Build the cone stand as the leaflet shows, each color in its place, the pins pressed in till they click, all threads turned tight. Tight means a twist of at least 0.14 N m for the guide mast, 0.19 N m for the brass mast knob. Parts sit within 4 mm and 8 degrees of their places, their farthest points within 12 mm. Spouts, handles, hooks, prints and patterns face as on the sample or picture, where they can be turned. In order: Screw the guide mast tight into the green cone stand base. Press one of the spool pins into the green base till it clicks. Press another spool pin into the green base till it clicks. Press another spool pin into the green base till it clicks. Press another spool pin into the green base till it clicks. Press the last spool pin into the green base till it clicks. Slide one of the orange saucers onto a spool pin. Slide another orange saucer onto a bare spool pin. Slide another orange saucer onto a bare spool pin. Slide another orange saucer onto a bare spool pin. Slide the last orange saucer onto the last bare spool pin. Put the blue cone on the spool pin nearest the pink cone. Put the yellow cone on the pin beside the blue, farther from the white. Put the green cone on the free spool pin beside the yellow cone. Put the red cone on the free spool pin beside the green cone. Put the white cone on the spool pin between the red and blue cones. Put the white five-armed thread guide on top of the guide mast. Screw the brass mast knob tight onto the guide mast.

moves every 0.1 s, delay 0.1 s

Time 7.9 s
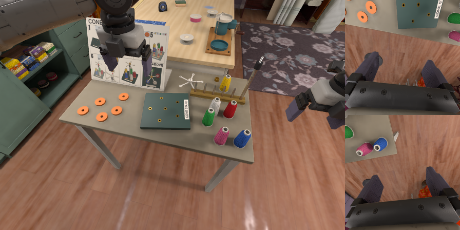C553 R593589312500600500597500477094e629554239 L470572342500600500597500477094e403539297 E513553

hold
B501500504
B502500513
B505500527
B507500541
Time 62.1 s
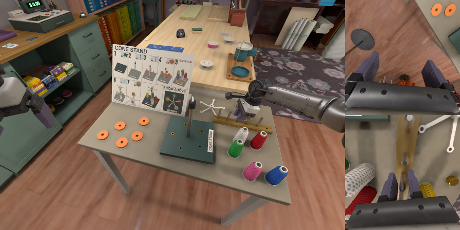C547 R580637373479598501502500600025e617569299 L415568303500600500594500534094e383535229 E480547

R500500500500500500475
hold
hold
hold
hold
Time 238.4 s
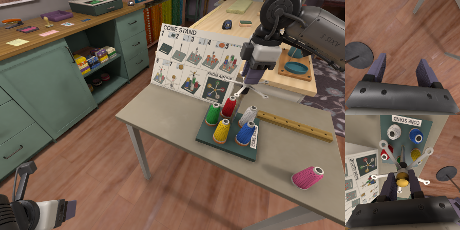C548 R558568350500600501481501402027e621551307 L425616271495595532599501514066e375560194 E468547

R499500499499558501500
R499500500499558501500
R499500500499558501500e501496498
R500500500499559501500
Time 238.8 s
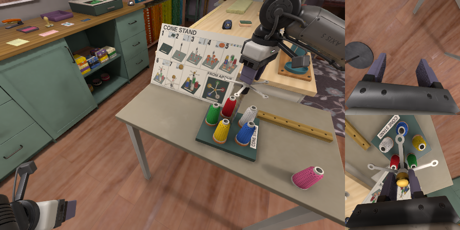C548 R558568350501600500414501449027e621550307 L425616271495595532599501514066e375560194 E468547

R500500500500558501500
R499500500500558501500
R499500500500558501500e501497498
R500500500500559501500
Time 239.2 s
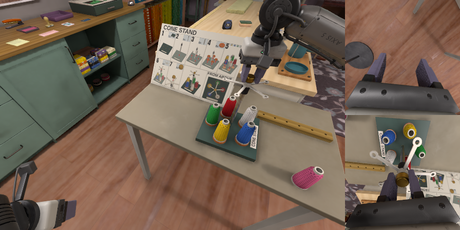C548 R558569350501600500404501529027e621549306 L425616271495595532599501514066e375560194 E468547

R500500500500559501500
R500500500500558501500e501497498
R500500500501558501500
R500500500501558500500
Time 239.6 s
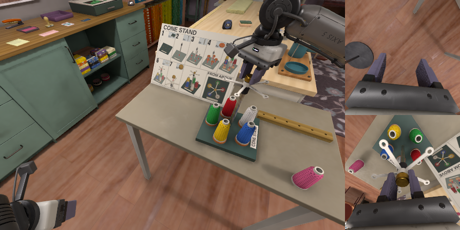C548 R558568350500600499457501590027e621548306 L425616271495595532599501514066e375560194 E468547

R500500500500555500500
R500500500501535500500
R500500500501514500500
hold
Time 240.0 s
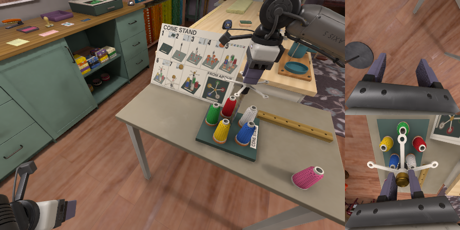C548 R557568350500600499526501597027e621547305 L425616271495595532599501514066e375560194 E468547

hold
R500500500500500500510
R500500500500500500508
hold
hold
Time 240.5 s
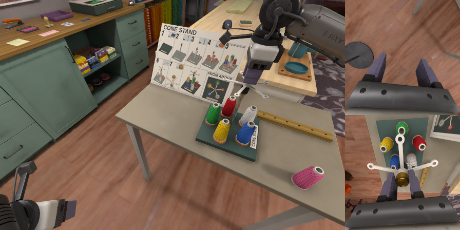C548 R557568350500600499528501596031e621547305 L425616271495595532599501514066e375560194 E468547

R500500500501496500500e501497498
R500500500501477500500e501497498
R500500500500456500500
R500500500500444500500
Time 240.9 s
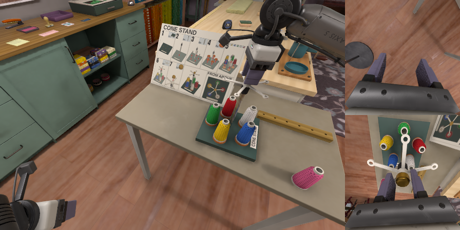C548 R557568350500600500507500600035e622547305 L425616271495595532599501514066e375560194 E468547

R500500500500442500500
R500500500500442500500
R500500500500442500500e500501500
R500500500500442500500
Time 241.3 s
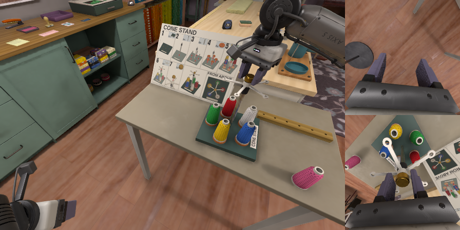C548 R557569350500600500432500573035e621549306 L425616271495595532599501514066e375560194 E468547

R500500500500441500500
R500500500500441500500
R500500500500442501500e501501500
R500500500500442501500
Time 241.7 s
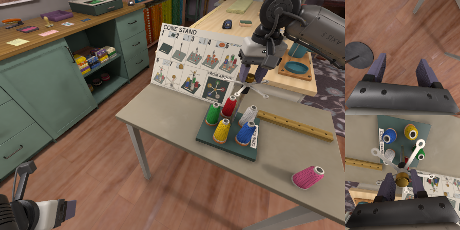C547 R559566350500600500400500499035e622547307 L426613272495595532599501514066e376558196 E468547

R500500500501442500500
R500500500501442500500
R500500500500442500500e500501500
R500500500500441500500
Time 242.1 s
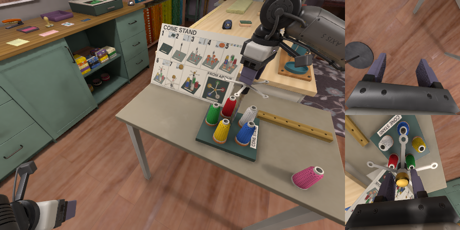C548 R557569350500600500434500425035e621551307 L425616271495595532599501514066e375560194 E468547

R500500500500441500500
R500500500500442500500
R500500500500442500500e501502500
R500500500500442500500
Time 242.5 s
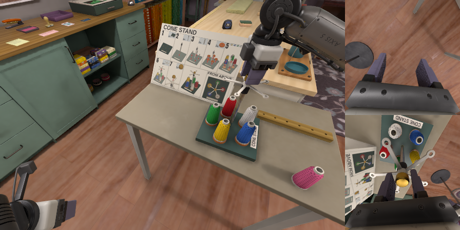C547 R559566350500600500510500401035e622549308 L426613272495595532599501514066e376558196 E468547

R500500500500442500500
R500500500500441500500e500501500
R500500500500441501500
R500500500500442501500
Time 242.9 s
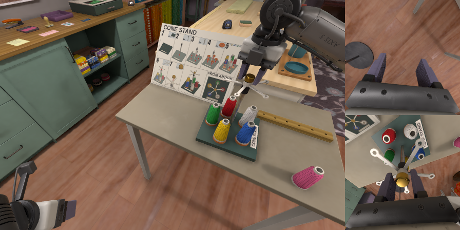C547 R559566350500600500581500441035e622550308 L426613272495595532599501514066e376558196 E468547

R500500500500442500500
R500500500501442500500e500499500
R500500500500442500500
R500500500500442500500
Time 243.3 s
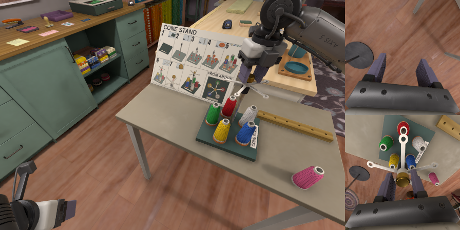C547 R559566350499600500598501520035e622551308 L426613272495595532599501514066e376558196 E468547

R500500500500445500500
R500500500501465500500
R500500500500486500500
hold
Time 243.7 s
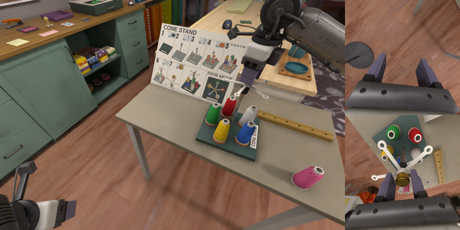C548 R557569350500600500568500574035e621554308 L425616271495595532599501514066e375560194 E468547

R500500500500500500488
hold
hold
hold
hold
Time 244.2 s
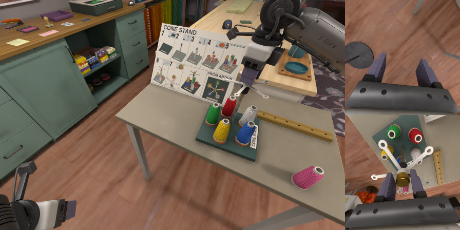C548 R557569350499600500567501574029e621554308 L425616271495595532599501514066e375560194 E468547

hold
R500500500500504500500
R500500500500523500496
R500500500500544500500e500496499
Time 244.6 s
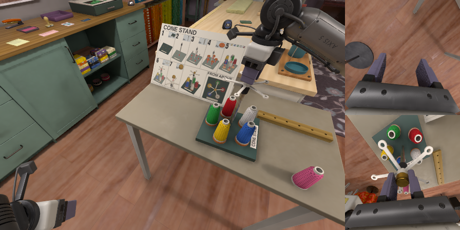C548 R557569350499600500569501573027e621554308 L425616271495595532599501514066e375560194 E468547

R500500500500556500500
R500500500500558500500
R500500500499558500500
R500500500499558500500e500496499
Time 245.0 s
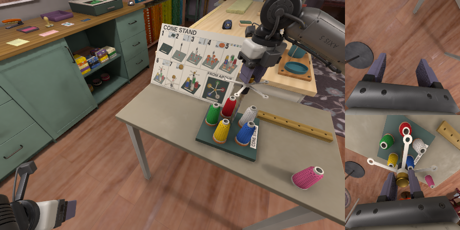C548 R557569350499600500599501511026e621554308 L425616271495595532599501514066e375560194 E468547

R500500499499558500500
R500500499500559500500
R500500500499559500500
R500500500499558500500e499495499
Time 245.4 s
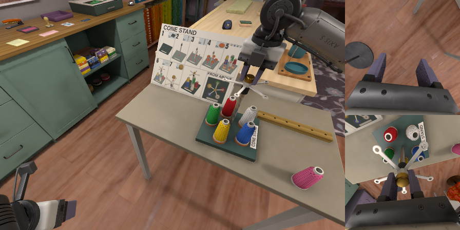C548 R557569350499600500575501434026e621553307 L425616271495595532599501514066e375560194 E468547

R500500499499558500500
R500500499499558500500
R500500500499558500500
R500500500499559500500e500496499
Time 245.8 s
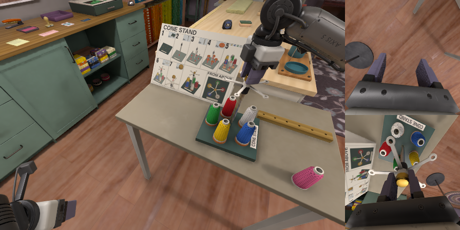C548 R557569350500600501501501400026e621552307 L425616271495595532599501514066e375560194 E468547

R500500499499559500500
R500500499499558500500
R500500499499558501500
R500500500499558501500e500496498
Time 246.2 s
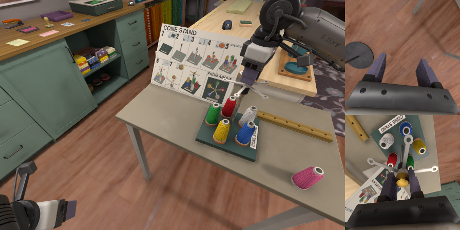C548 R558569350500600501427500432026e621551307 L425616271495595532599501514066e375560194 E468547

R499500500499558501500
R499500499499558501500
R500500499499559501500
R500500500500559501500e502498498
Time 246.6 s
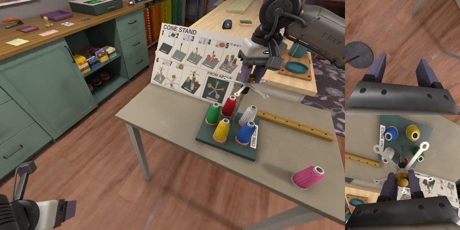C547 R559566350500600500400500509026e622547307 L426613272495595532599501514066e376557196 E468547

R500500500500558501500
R499500500500558501500
R499500500500558501500e501496498
R500500500500558501500
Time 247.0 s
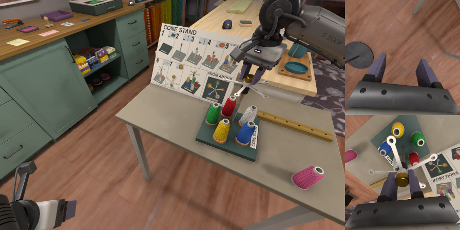C548 R558569350500600500439500579026e621549306 L425616271495595532599501514066e375560194 E468547

R500500500500558501500
R500500500500555500500
R500500500500536500500
hold
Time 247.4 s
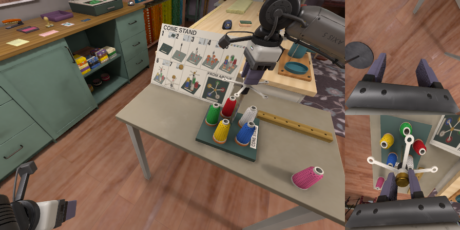C548 R558569350500600500516500599026e622548305 L425616271495595532599501514066e375560194 E468547

hold
hold
R500500500500500500510
R500500500500500500509
hold
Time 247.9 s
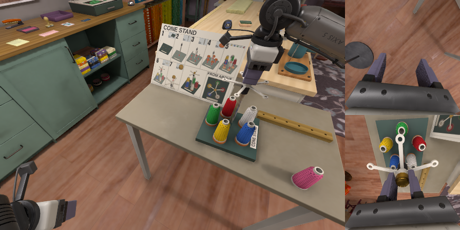C548 R558569350500600500528500596026e622548305 L425616271495595532599501514066e375560194 E468547

hold
R500500500500488500500e500496498
R500500500500466500500
R500499500501449500500
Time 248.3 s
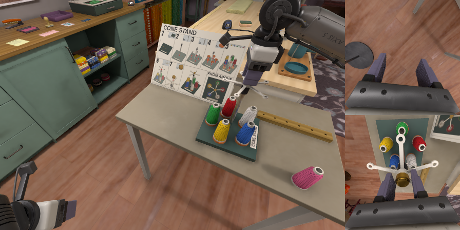C548 R557569350500600500523501597035e622547305 L425616271495595532599501514066e375560194 E468547

R500500500500442500500
R500500500500441500500
R500501500500442500500e501502500
R500500500500442500500
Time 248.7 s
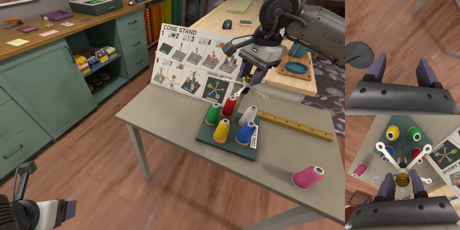C548 R557569350500600500448500585035e621549306 L425616271495595532599501514066e375560194 E468547

R500500499500441500500
R499500500500442501500
R500500500500442501500e500501500
R500500500500442500500
